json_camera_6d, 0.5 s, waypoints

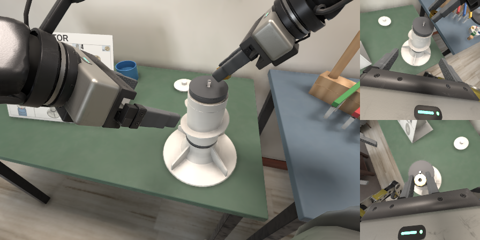R 83 -97 339, -54 34 76, 46 -64 62, 29. L -51 -32 280, 57 10 82, 66 54 -52, 105. Base. Head -22 46. Camera 471, 0 -70 -72
{"right": {"position": [0.083, -0.097, 0.339], "rotation": [-0.698, -0.691, -0.186, 0.465, -0.635, 0.617], "gripper": 0.029}, "left": {"position": [-0.051, -0.032, 0.280], "rotation": [0.498, -0.833, -0.240, 0.657, 0.543, -0.522], "gripper": 0.105}, "base": [0.000, 0.000, 0.000], "head": [-0.380, 0.800]}

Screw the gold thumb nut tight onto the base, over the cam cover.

{"right": {"position": [0.061, -0.097, 0.356], "rotation": [-0.698, -0.692, -0.185, 0.466, -0.635, 0.616], "gripper": 0.026}, "left": {"position": [-0.051, -0.032, 0.280], "rotation": [0.498, -0.833, -0.240, 0.657, 0.543, -0.522], "gripper": 0.105}, "base": [0.000, 0.000, 0.000], "head": [-0.381, 0.800]}
